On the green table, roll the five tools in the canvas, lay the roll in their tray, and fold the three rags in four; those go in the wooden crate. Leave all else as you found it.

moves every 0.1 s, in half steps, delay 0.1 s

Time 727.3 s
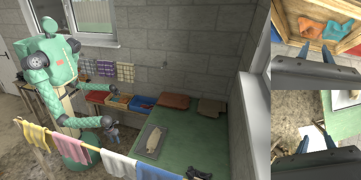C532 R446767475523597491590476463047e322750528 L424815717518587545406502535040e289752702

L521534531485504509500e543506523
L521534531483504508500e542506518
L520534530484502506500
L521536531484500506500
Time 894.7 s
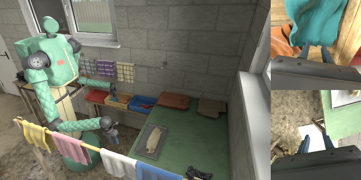C532 R445767473522597491590476463040e316747511 L406842741504599511422496563036e286743721

L499516502495502502500e515506500
L497510501497502501500
hold
hold
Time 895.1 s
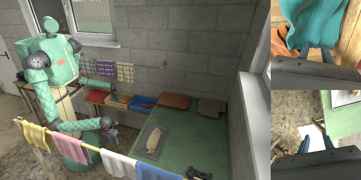C532 R445767473522597491590476463040e316747511 L406845741503600508423497564036e288744721

hold
hold
hold
L499496497
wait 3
L500496500500500500497
hold
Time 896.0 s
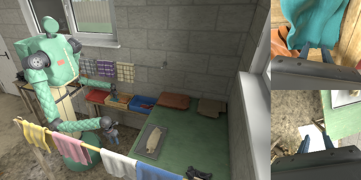C532 R445767473522597491590476463040e316747511 L406845741503600508423497564036e288744721

L498496499500500500497
L498498499500500500497
L498498499500500500497
L498498499500500500497
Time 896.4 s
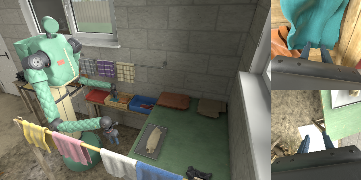C532 R445767473522597491590476463040e316747511 L406845741503600508423497564030e288744721

L498498499500500500497
L498498499500500500497
L499496502500500500497
L499496502501500498497
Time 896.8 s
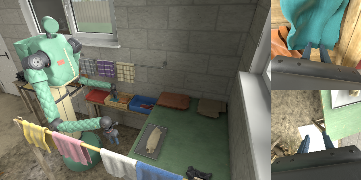C532 R445767473522597491590476463040e316747511 L406845741503600508423497564024e288744721

L498496499501500498497
L496498498500500500497
L498498499500500500497
L500498500500500500497
